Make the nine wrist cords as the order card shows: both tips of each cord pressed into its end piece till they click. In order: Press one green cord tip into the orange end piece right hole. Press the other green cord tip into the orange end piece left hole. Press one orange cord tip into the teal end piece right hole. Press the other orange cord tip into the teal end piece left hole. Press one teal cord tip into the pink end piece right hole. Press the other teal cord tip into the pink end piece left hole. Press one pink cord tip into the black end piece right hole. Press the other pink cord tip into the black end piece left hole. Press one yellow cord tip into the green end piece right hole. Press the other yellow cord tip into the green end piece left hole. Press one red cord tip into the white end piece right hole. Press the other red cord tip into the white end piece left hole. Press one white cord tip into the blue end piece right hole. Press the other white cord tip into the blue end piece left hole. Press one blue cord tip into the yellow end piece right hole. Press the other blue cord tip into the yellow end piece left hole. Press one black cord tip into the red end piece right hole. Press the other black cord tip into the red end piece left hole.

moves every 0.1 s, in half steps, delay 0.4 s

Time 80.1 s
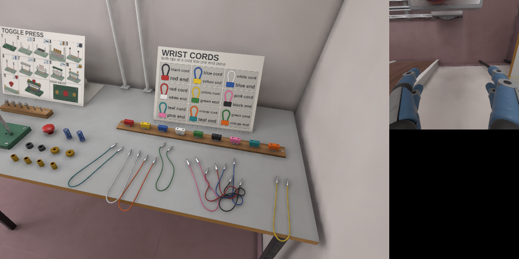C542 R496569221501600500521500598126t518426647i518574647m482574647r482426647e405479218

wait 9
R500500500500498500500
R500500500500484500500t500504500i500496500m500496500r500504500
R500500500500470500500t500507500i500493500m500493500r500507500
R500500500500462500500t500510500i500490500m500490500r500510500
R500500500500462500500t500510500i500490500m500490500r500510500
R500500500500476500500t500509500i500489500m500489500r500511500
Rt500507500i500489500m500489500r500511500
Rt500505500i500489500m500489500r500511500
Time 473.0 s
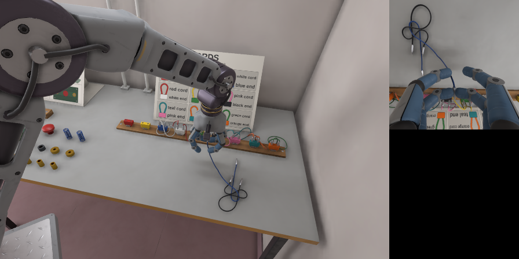C542 R518628374500600505401500515019t518489641i518524647m482509630r482491631e456524314

R519474479505516495500
R541444452512538490500
R563416420524570486500
R577406404533596482500
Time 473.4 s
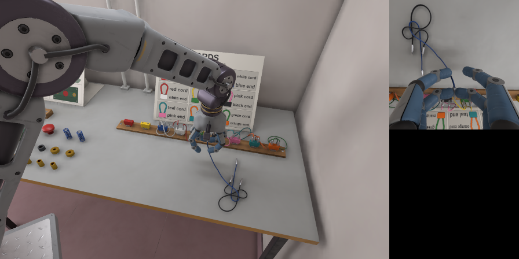C542 R518628374500600505401500515019t518489641i518524647m482509630r482491631e456524314

R580386399541608481500
R572374409546606482500
R553370432552598483500
R533372456556590484500
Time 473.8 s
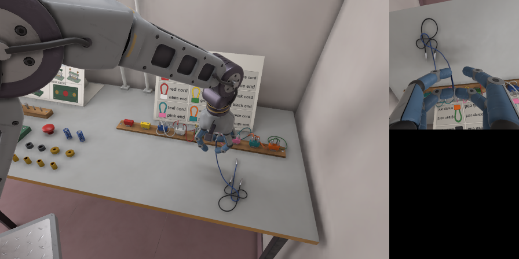C542 R525619366508599512408503539019t518489641i518524647m482509630r482491631e452518305

R514380477559580488500
R506390489561574492500
R500406500564568497500
R497418505567564501500
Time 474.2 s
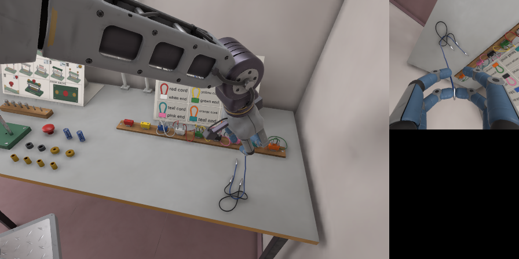C542 R540594348535589528457489590019t518489641i518524647m482509630r482491631e440509288

R495432507570560504500
R493440507572556508500
R493452509573552512500
R493456507573550514500
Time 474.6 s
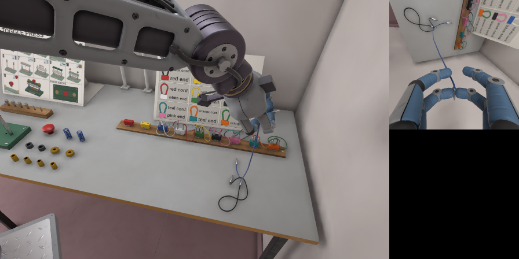C542 R543571346558572538505450587019t518489641i518524647m482509630r482491631e425505280

R495460507576548519500
R497462505580546527500
R494462503574536516500
R490462504558526494500
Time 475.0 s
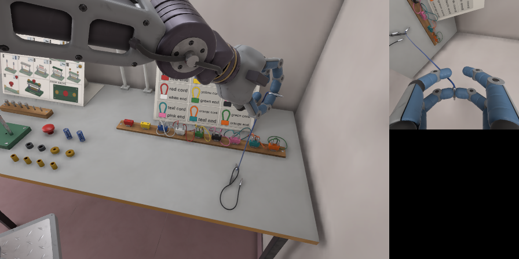C542 R542558347571555544536418544019t518489641i518524647m482509630r482491631e416503276

R486466502558524494500
R482470503573526514500
R474474504586524530500
R464480504588522530500
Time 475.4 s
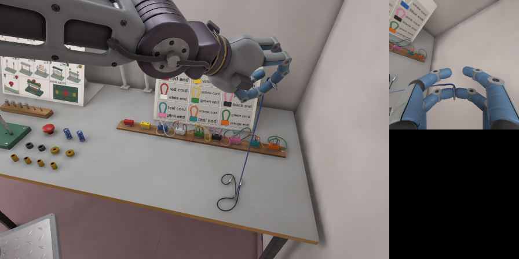C542 R542549348578541547553416485019t518489641i518524647m482509630r482491631e412503273

R466486504570516520500
R480494503538508510500
hold
hold
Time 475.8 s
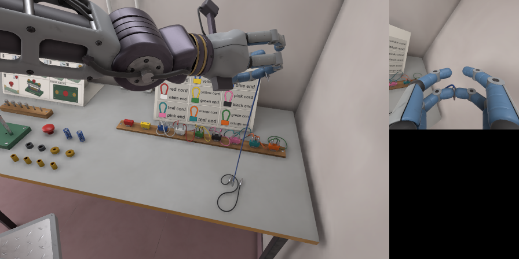C542 R538543349585523548551439439019t518489641i518524647m482509630r482491631e407503271

hold
hold
hold
hold
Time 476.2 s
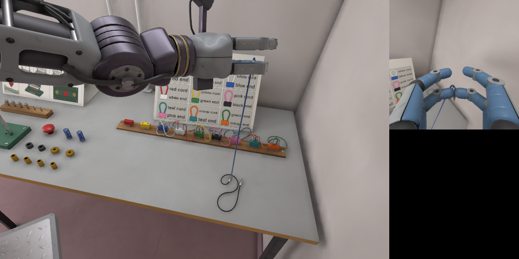C542 R534540349587515548550467420019t518489641i518524647m482509630r482491631e404503269

hold
hold
hold
hold
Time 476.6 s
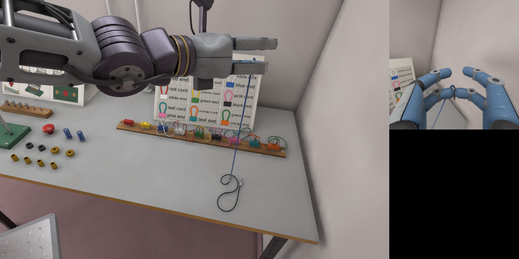C542 R534541349586516548550467420019t518489641i518524647m482509630r482491631e405503269

hold
hold
hold
hold
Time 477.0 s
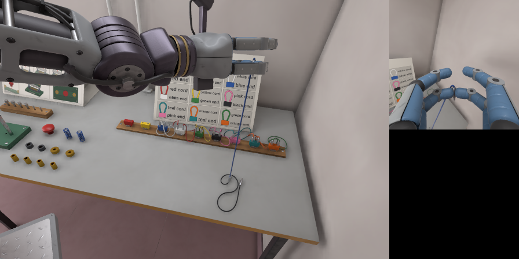C542 R534541349586516548550467420019t518489641i518524647m482509630r482491631e405503269

hold
hold
hold
hold
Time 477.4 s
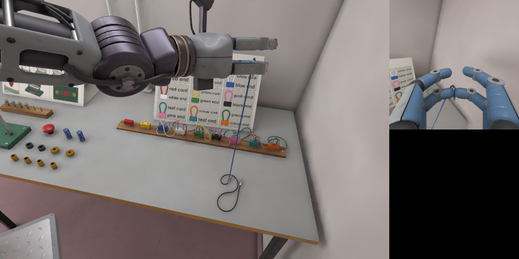C542 R534541349586516548550467420019t518489641i518524647m482509630r482491631e405503269

hold
hold
hold
hold
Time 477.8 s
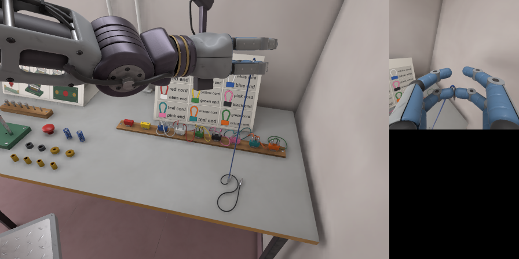C542 R534541349586516548550467420019t518489641i518524647m482509630r482491631e405503269

R489498498505500503500
R477494496509500505500
R462494494515500507500
R454498494522500510500
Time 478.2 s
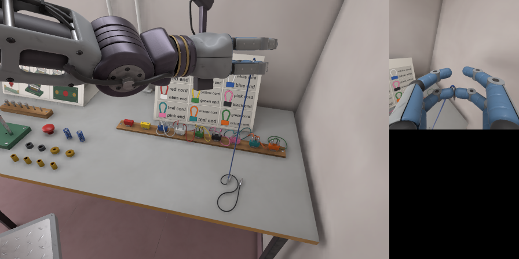C542 R534541349586516548550467420019t518489641i518524647m482509630r482491631e405503269

R441500490527498514500
R429498488527498514500
R414498486527496514500
R404500486527494514500
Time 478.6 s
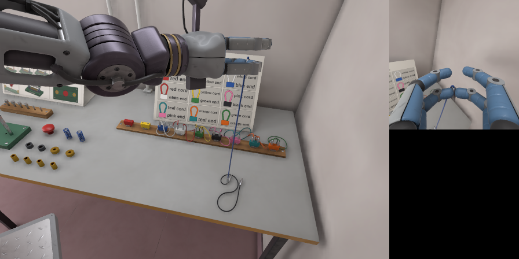C542 R530540348586515549551473418019t518489641i518524647m482509630r482491631e401503266

R402500482527492514500
R400500483526490512500
R400500485526488512500
R400500485524488510500
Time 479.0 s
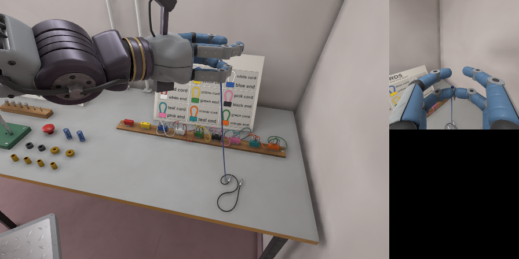C542 R516540346584514553554493416019t518489641i518524647m482509630r482491631e391505258

R411500487519486505500
R421500487513486502500
R434502491508488499500
R444500491506490497500
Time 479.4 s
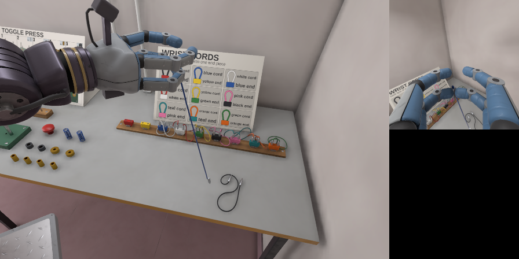C542 R495540343579510560559514420019t518489641i518524647m482509630r482491631e378512244

R459500495504492497500
R471498497502494498500
R486500498500496500500
hold
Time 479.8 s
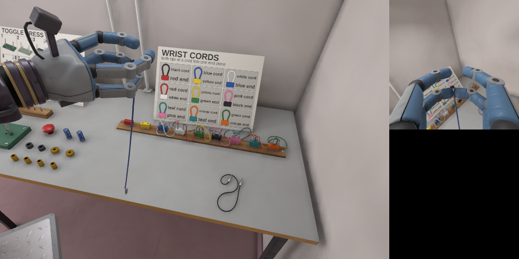C542 R479540340573504568565523428019t518489641i518524647m482509630r482491631e370520229

hold
hold
hold
hold
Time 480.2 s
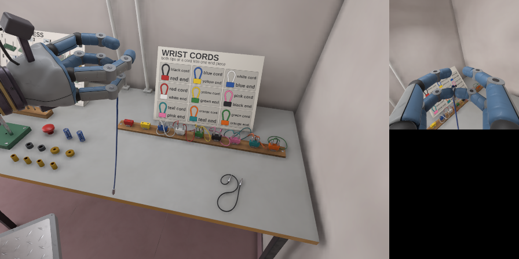C542 R472540339571502571569523431019t518489641i518524647m482509630r482491631e369523223

hold
hold
hold
hold
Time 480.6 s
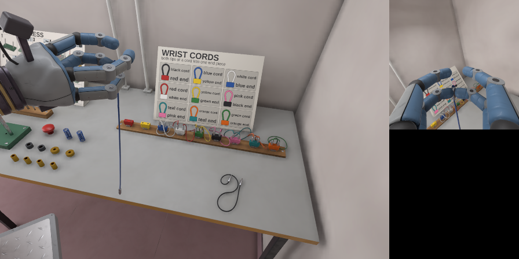C542 R472540339570502571569523431019t518489641i518524647m482509630r482491631e368524223

hold
hold
hold
hold
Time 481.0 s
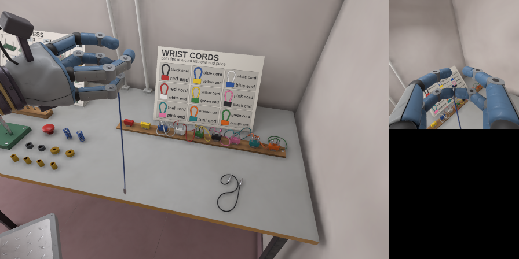C542 R472540340570502571569523431019t518489641i518524647m482509630r482491631e368524223

hold
hold
hold
hold
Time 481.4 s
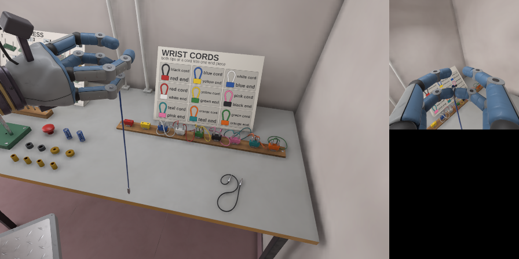C542 R472540340570502571569523431019t518489641i518524647m482509630r482491631e368524223

hold
hold
hold
hold
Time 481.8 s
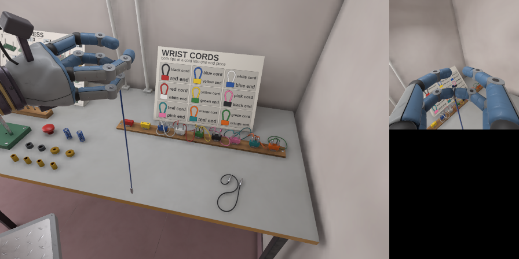C542 R472540340570502571569523431019t518489641i518524647m482509630r482491631e368524223

hold
hold
hold
hold
